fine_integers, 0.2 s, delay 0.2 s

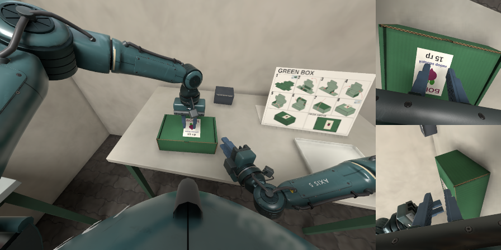R 391 -136 126, 95 26 -19, -21 2 -98, 22. L 483 -6 131, 1 0 -100, 9 100 0, 30. Base. Head 0 45. Camera 111 0 503, 71 0 -71, 0 -100 0
39052,-13585,12604,-14344,11741,-8776,2220,48251,-643,13110,1425,31285,-29,3029,0,0,0,4,7849

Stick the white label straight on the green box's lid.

39031,-13556,12622,-14348,11741,-8779,2220,48188,7820,16515,1413,31321,-16,3029,-10,9,4,6,7847
